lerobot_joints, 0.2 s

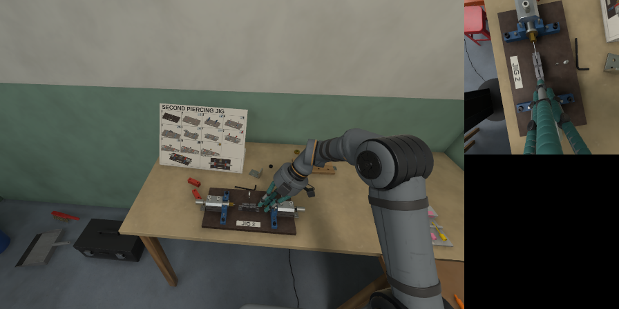R joints 64 -81 36 99 21 52 -144, 493 92 55, -2 41 -91, 85 49 21, 19. Torso joints 673. Base. Camera 24 176 715, 75 7 -66, 9 -100 0
{"j1.pos": 63.8, "j2.pos": -80.6, "j3.pos": 35.7, "j4.pos": 99.3, "j5.pos": 21.3, "j6.pos": 51.5, "j7.pos": -144.5, "grip.pos": 15, "t1.pos": 673.3, "forward.pos": 0.0, "left.pos": 0.0, "turn_left.pos": 0.0}

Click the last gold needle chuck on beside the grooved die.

{"j1.pos": 63.9, "j2.pos": -80.6, "j3.pos": 35.7, "j4.pos": 99.3, "j5.pos": 21.6, "j6.pos": 51.6, "j7.pos": -144.8, "grip.pos": 0, "t1.pos": 673.2, "forward.pos": -0.2, "left.pos": 0.0, "turn_left.pos": 0.0}
